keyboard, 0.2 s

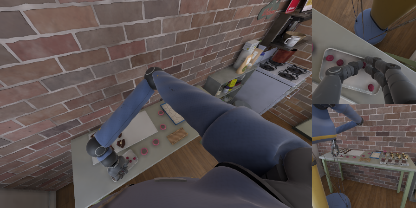R -221 847 138, 6 100 -5, -53 -1 -85, 2, tips 0 -13 176, 15 10 177, -15 12 179. Base. Camera 882, 0 76 65, 100 0 0

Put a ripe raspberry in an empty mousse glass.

> d2 r6 w1 x2
